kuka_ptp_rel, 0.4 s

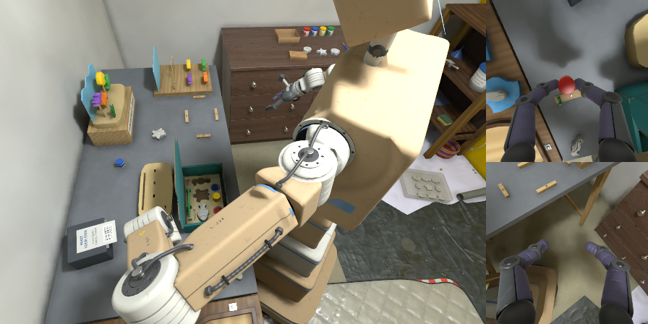R joints -23 35 -4 130 -25 -57 142, 375 -311 128, 63 5 -77, 8 -100 0, 60, tips 0 -39 146, 0 38 147. L joints 82 77 -120 113 -45 -29 -127, 340 474 101, 23 11 -97, 42 -91 0, 22, tips 0 19 146, 0 -19 146. Torso joints 630. Base. Camera 40 577 926, 27 -54 -80, -85 -52 7

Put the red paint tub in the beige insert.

R: PTP_REL {A1 6.10, A2 -0.85, A3 -1.80, A4 -5.18, A5 -4.45, A6 -0.31, A7 2.80}
R: GRIP(60.1)
L: PTP_REL {A1 -0.20, A2 -4.99, A3 0.51, A4 -6.23, A5 -1.13, A6 3.77, A7 0.46}
L: GRIP(6.7)
SET_base({forward 29.3, left -26.1, turn_left 9.70})
